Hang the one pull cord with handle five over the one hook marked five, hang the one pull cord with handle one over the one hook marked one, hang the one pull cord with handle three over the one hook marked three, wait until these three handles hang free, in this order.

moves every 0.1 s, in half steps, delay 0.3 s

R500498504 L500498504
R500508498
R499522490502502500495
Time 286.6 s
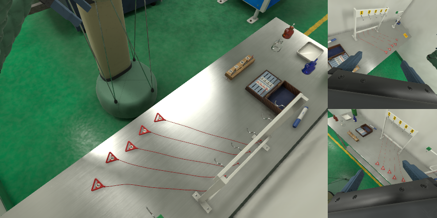C560 R447605385571567478504465406110e333667389 L576599442470563429405473516110e608655566

R500546476504504498500
R499566464506504497496
R500584456506504497500
R498588452506506497496e502576568
R500592452508506497500e504572567
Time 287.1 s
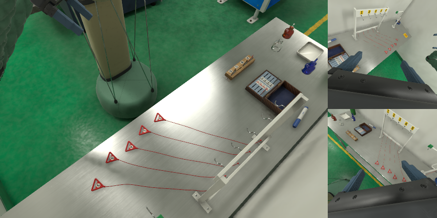C560 R447612381571567478502467405101e332672393 L576599442470563429405473516110e608655566

R500592452508506499497e503560562
R500590452506506499500e501550558
R500590450506506497496e503546556
R500590450508506497500e506542551
R498594450508506497496e508538547
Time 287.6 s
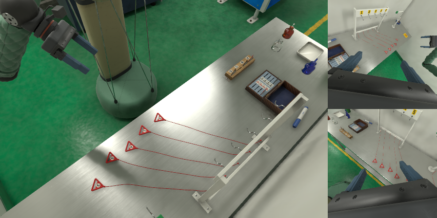C560 R447633369572567480498474403094e331691411 L576599442470563429405473516110e608656566

R498594450508506497500e510534543
R500592450508506497496e513532537
R500592450506506499500e515528531
R500590452506508499496e518524526
R498590450508508497500e520524522
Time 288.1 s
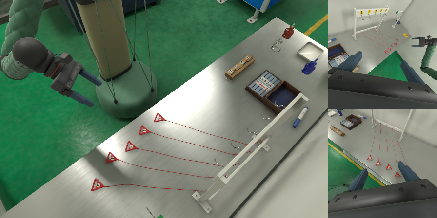C560 R447661354573566482492482402082e331702426 L576599442470563429405473516110e608656566

R500590450508506497496e523522518
R500592450506506497500e525520512
R500592450506506497497e527518508
R498590450508506497500e530516505
R498590450508506497496e532516501
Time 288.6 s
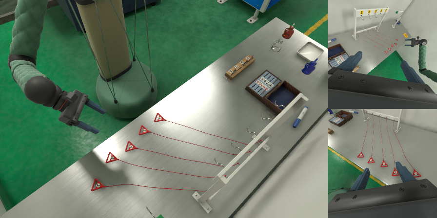C560 R448685340574566483486490401074e335709434 L576599442470563429405473516110e608656566

R498586452506506499500e532514497
R500582454506506499500e533512493
R499568462506506499500e531508493
R500546476504504498500e523506492
R499524486e517504491
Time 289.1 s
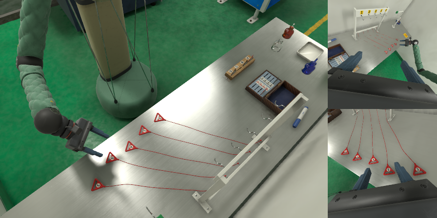C560 R448707328575565484482497402067e341713437 L576599442470563429405473516110e608656566

hold
R498498500
hold
hold
hold
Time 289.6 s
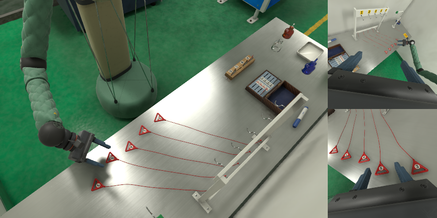C560 R448719321575564484479500402067e345715436 L576599442470563429405473516110e608655566

R500496504
R500494504
R500494504
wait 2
R501510506
R505524510
R505530512
